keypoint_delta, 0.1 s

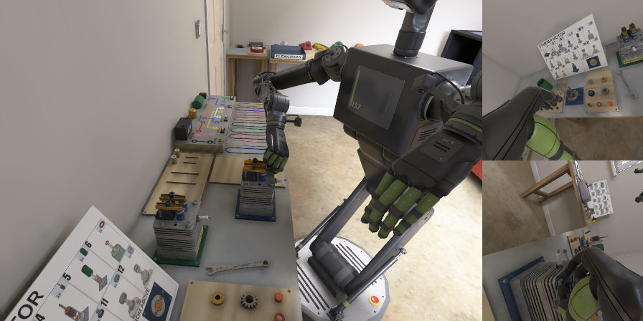R 100 536 732, -41 89 -20, 38 -3 -92, 1, tips 18 35 106, 18 59 109, 7 44 64, -10 41 57, -21 41 52. L 259 313 329, 0 100 0, 90 0 43, 96, tips 15 12 123, 21 -106 124, 4 -106 125, -13 -107 122, -28 -104 102. Base. Camera 652, 1 56 83, 100 -2 0

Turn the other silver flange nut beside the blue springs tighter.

R501502500503500498499500506t500499500i500501500m500500500r500500500l500500500 L500500500 B500500500
